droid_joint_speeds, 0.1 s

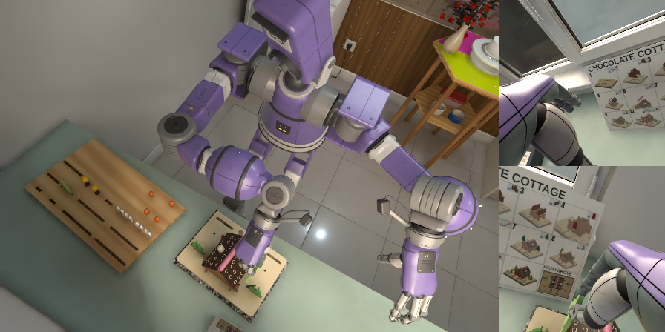R joints 112 3 -84 95 48 -93 104, 512 142 226, 4 22 -98, 98 -20 0, 3, tips 16 34 124, 16 59 125, 6 45 63, -11 43 56. L joints 100 69 -32 109 62 -114 50, 463 400 396, 0 0 -100, -86 -50 0, 96, tips 15 12 123, 21 -106 124, 4 -106 125, -13 -107 122. Torso joints 436. Base. Camera 802 145 1057, -55 -16 -82, -47 87 14

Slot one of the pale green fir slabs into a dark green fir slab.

[-0.32, -0.17, -0.23, -0.22, -0.31, 0.28, 0.00, 1.00, 0.000, 0.000, 0.000, 0.000, 0.000, 0.000, 0.000, 0.000, 0.000, 0.000, 0.000, 0.000, -0.01, 0.01, 0.00, 0.00, 0.00, 0.00, 0.00, 0.00, 0.000, 0.000, 0.000, 0.000, 0.000, 0.000, 0.000, 0.000, 0.000, 0.000, 0.000, 0.000, 0.001, 0.000, 0.000, 0.00]
